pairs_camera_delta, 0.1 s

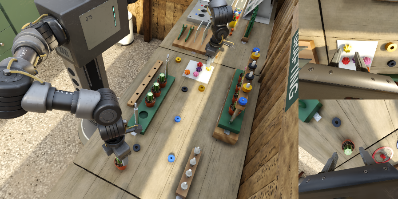R -113 210 782, 1 63 78, 63 60 -49, 67. L 347 -209 1175, 0 63 78, -59 63 -51, 39. Camera 847, 0 -63 -78

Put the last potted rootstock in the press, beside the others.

R: position x=-1 y=+22 z=+28 rotation rx=+0.1 ry=-0.1 rz=+0.1 | L: position x=+0 y=+0 z=+0
